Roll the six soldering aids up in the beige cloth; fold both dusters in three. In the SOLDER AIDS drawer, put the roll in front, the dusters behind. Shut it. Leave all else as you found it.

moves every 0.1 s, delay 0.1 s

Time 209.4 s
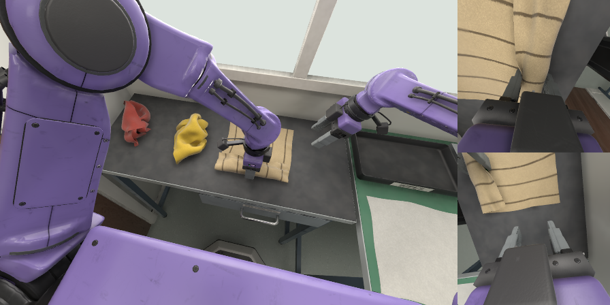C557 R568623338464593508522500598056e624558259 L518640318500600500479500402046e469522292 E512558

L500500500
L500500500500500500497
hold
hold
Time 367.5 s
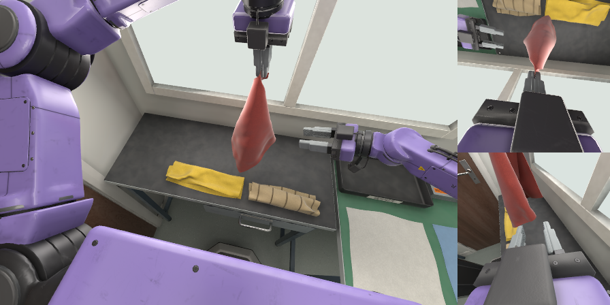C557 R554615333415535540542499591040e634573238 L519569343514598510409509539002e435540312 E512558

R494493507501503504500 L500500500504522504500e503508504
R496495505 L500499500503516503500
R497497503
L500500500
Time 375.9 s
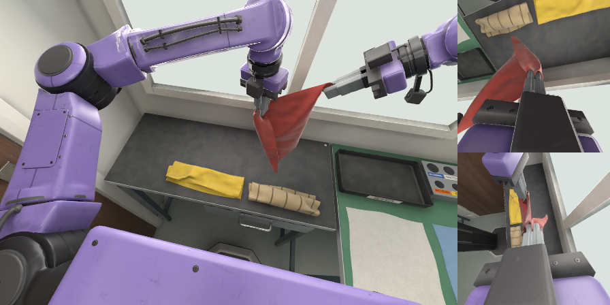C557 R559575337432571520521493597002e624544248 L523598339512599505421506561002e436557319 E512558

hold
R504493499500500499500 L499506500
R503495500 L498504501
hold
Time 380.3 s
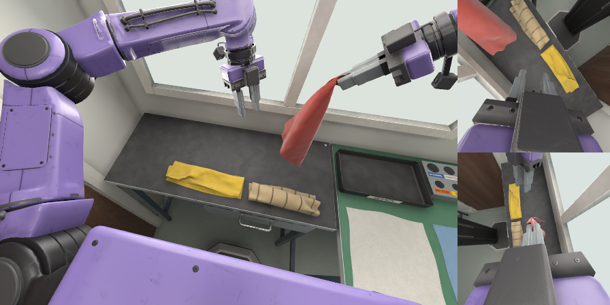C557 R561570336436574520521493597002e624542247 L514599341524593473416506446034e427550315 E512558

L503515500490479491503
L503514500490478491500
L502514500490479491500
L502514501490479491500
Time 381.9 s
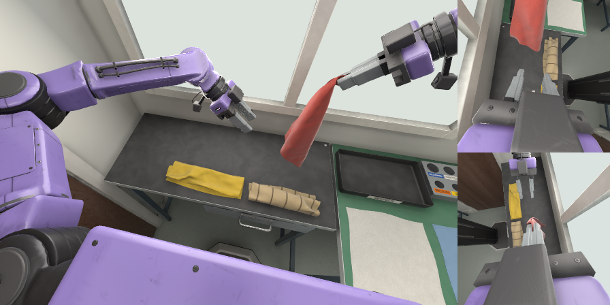C557 R561570336436574520521493597002e624542247 L517612342567571479471499404040e408563311 E512558

hold
hold
hold
hold
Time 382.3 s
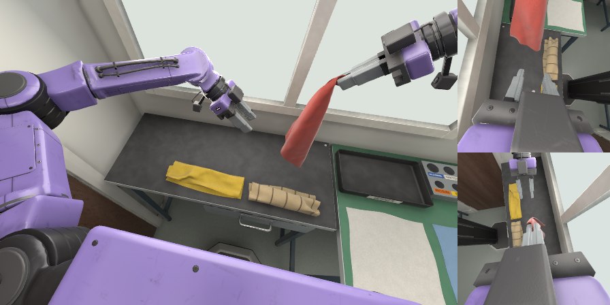C557 R561570336436574520521493597002e624542247 L517612342567571479471499404040e408563311 E512558

hold
hold
hold
hold
hold
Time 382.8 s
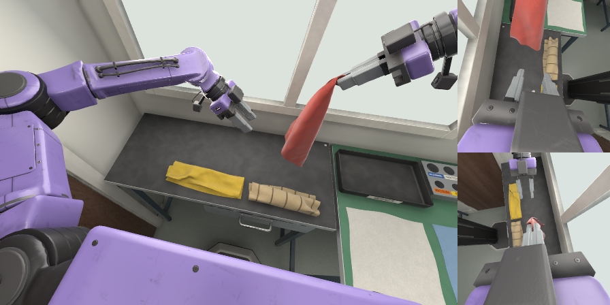C557 R561570336436574520521493597002e624542247 L517612342567571479471499404040e408563311 E512558

R499499497500495499500 L500501497500500499500
R498499493500489498500 L500503495499501497500
R498499491500484497500 L500504492499501496500
R497499490500482497500 L500505492498501495500
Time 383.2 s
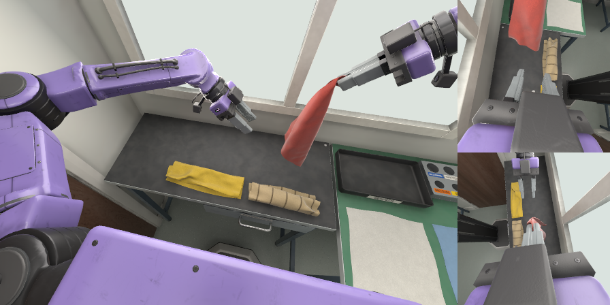C557 R561570335435575514513492599002e623542248 L517613341569569478470499404040e407564311 E512558

R497498490500482497500 L500505491498501495500
R498498490500482497500 L501505491498501494500
R498499489500482497500 L501504491498501494500
R498499490500482497500 L501505491499501494503
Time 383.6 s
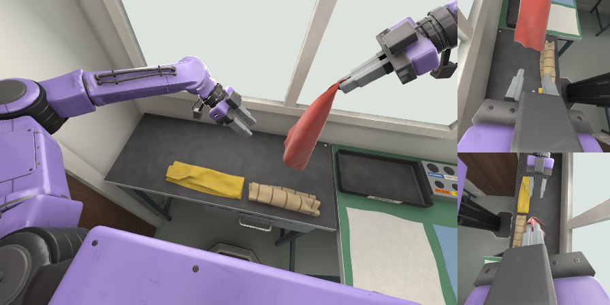C557 R560570331437577502493492599002e621541252 L517615338573565476469499405040e405567310 E512558

R498499489500482497500 L500505491498501495500
R498498490500482497500 L500505491498501495500
R499498490499482497500 L500505491498501495500
R499498490499482497500 L501504491498501494500
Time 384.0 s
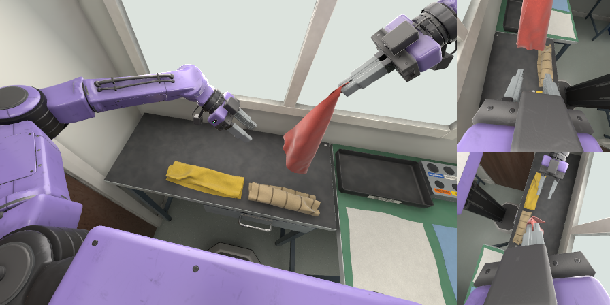C557 R560569328440579489473493596002e619540255 L517616335576560474468499405043e403570309 E512558

R499499490499482497500e492499513 L500505491498501494500
R499499490500482497500 L500504491498501494500
R499499490500482497500 L500504491499501495500
R499499490500482497500 L501504491499501495500
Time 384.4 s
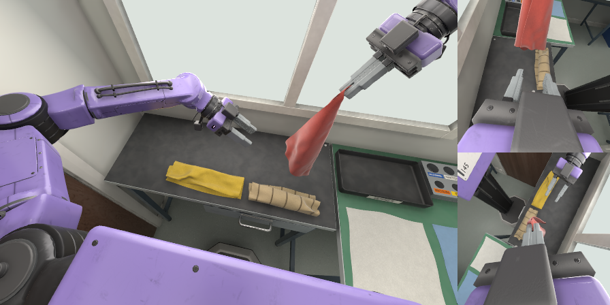C557 R560569325446581478455494589002e616539259 L518618332579554472467499405043e401573308 E512558

R499498490500482497500 L500505490498501495500
R499498490500482497500 L500505491498500495500
R500498490500482497500 L500505491498500495500
R500499490500482497500 L500504491498501494500
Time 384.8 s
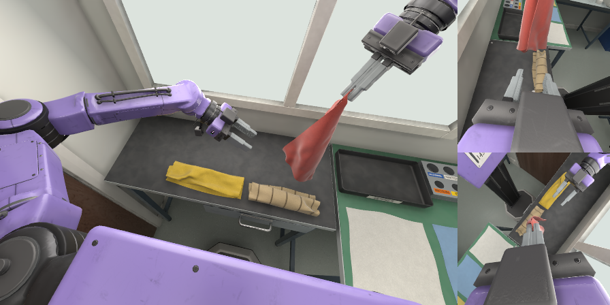C557 R560568321455583467436496577002e613538262 L518619329582549471467500406043e400576307 E512558

R500499490500482496500 L501504491498501494500
R500499491500482496500 L500504491498501494503
R500498491500482496500 L500505491499501495500
R500498492500483497500 L500505491499501495500
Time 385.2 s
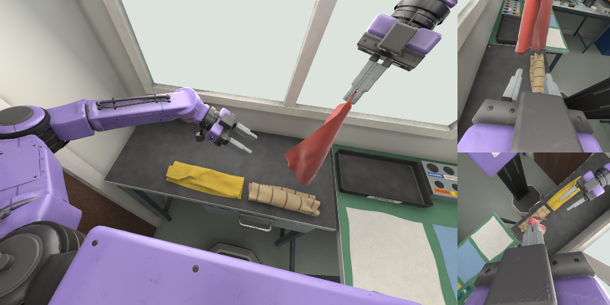C557 R560568319464584460424498565002e610536264 L518621327584544469466500406046e398579306 E512558

R500498494499488498500
R500499496499493499500
hold
R500500499500499500500
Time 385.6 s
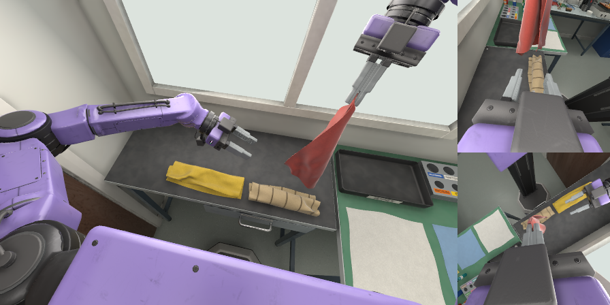C557 R560568317470585456417500556002e608534265 L518622325585541468465500406046e398581305 E512558

R500500500
R500500500
hold
hold
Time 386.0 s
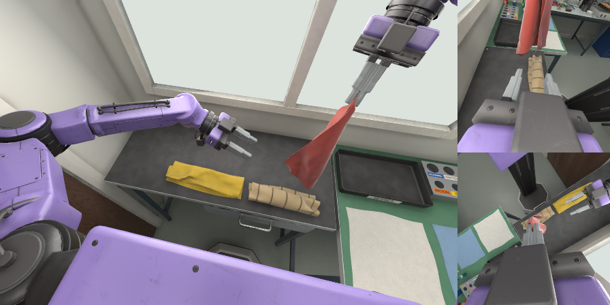C557 R560568317470585456417500556002e608534265 L518622325585541468465500406046e398581305 E512558

hold
hold
hold
hold
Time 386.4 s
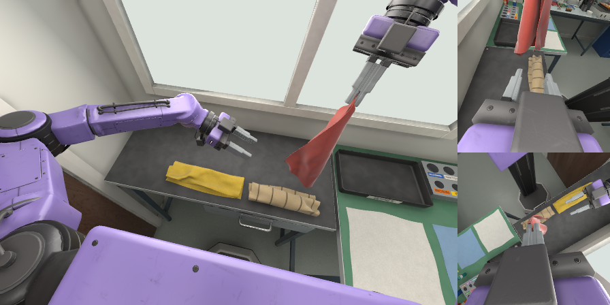C557 R560568317470585456417500556002e608534265 L518622325585541468465500406046e398581305 E512558

hold
hold
hold
hold
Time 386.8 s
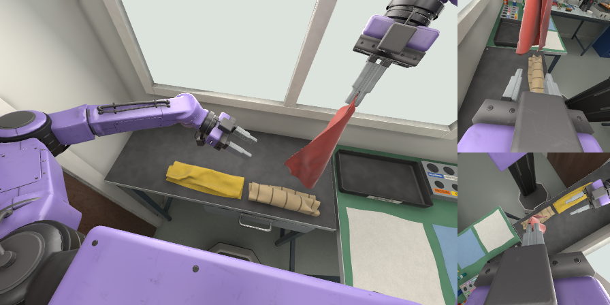C557 R560568317470585456417500556002e608534265 L518622325585541468465500406046e398581305 E512558

hold
hold
hold
hold
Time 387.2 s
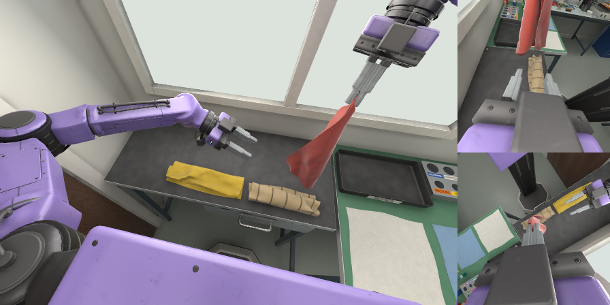C557 R560568317470585456417500556002e608534265 L518622325585541468465500406046e398581305 E512558

hold
hold
hold
hold
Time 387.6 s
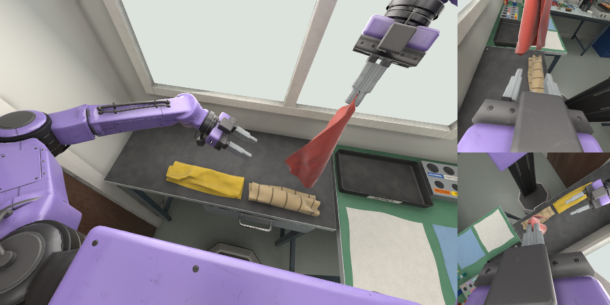C557 R560568317470585456417500556002e608534265 L518622325585541468465500406046e398581305 E512558

hold
hold
hold
hold
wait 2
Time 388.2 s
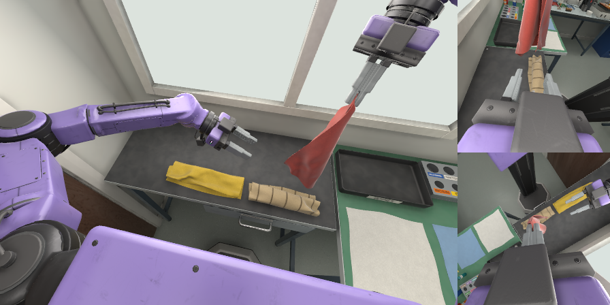C557 R560568317470585456417500556002e608534265 L518622325585541468465500406046e398581305 E512558

hold
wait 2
L507499498499505499496
L515499497499509498493
L522499496498513498500e530511518
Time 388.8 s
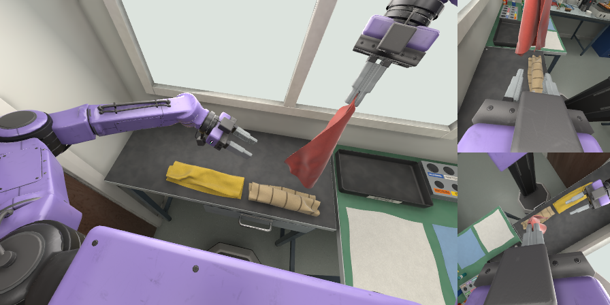C557 R560568317470585456417500556002e608534265 L521621325584540463460500408039e400581307 E512558

L525499497498515498497
L525499497498515498500
L525499497499515497497
L524499496499515497500
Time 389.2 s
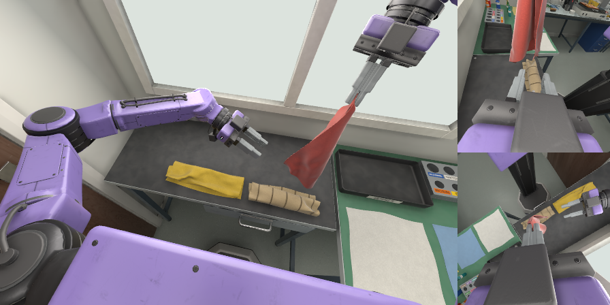C557 R560568317470585456417500556002e608534265 L527621324579538451447499415033e411585313 E512558

L524499496499515498497
L524499496498515498500
L523499497498514498500
L517499498499510498500
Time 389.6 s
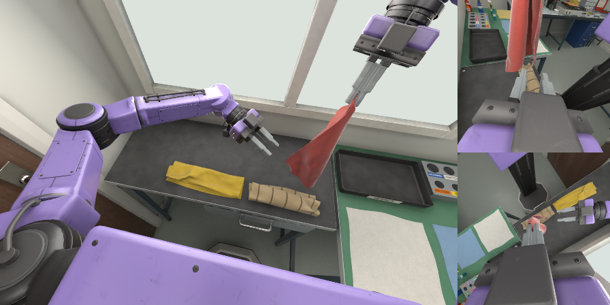C557 R560568317470585456417500556002e608534265 L535621323570535438434499425030e424587317 E512558

hold
hold
hold
hold
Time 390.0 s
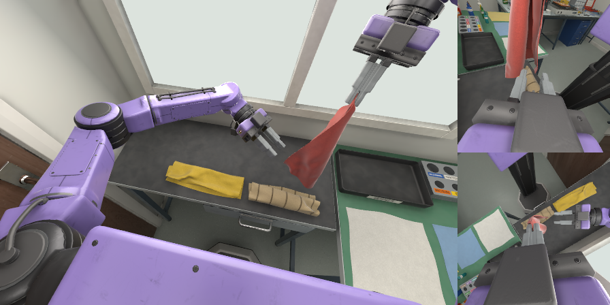C557 R560568317470585456417500556002e608534265 L537621323567534434430500428030e428587318 E512558

hold
hold
hold
hold
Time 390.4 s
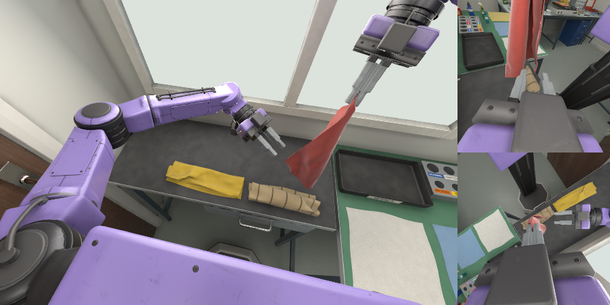C557 R560568317470585456417500556002e608534265 L537621323568534434430500428030e428587318 E512558

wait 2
L504502495
L508504491
L512506486
L513507485500500501500
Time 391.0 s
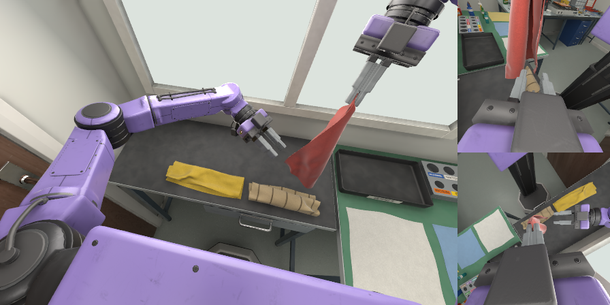C557 R560568317470585456417500556002e608534265 L539621321568534434430500428030e429587318 E512558

L513507485
L513507485
L512507485
L512507486
